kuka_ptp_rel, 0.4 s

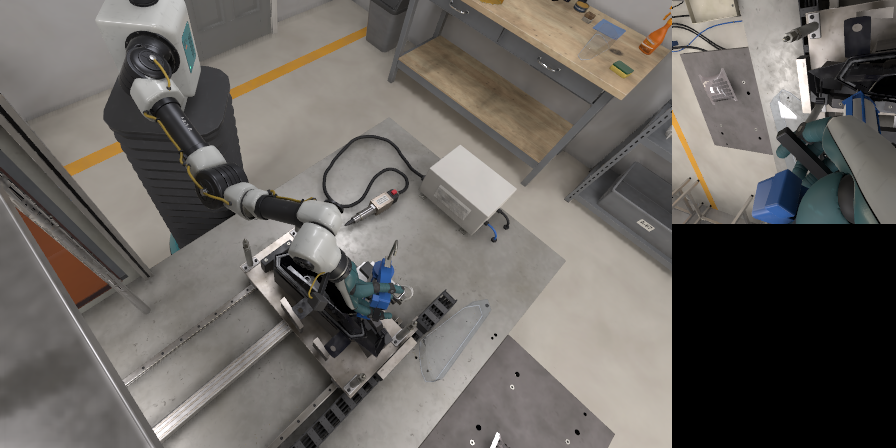R joints 57 48 54 37 -70 152, 601 -707 453, 99 -14 -9, -11 -20 -97, 49, tips 4 16 125, 25 90 126, 5 72 114, -14 73 123, -27 84 109. Torso joints 465. Base. Camera 394 -947 1182, 11 50 -86, 99 -2 11

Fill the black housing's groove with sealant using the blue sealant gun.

GRIP(53.8)
SET_thumb({thumb_x -2.0, thumb_y -0.4, thumb_z -0.1})
SET_index({index_x 1.3, index_y 15.5, index_z -3.7})
SET_middle({middle_x -1.9, middle_y 13.4, middle_z 3.0})
SET_ring({ring_x 0.5, ring_y -1.0, ring_z -0.1})
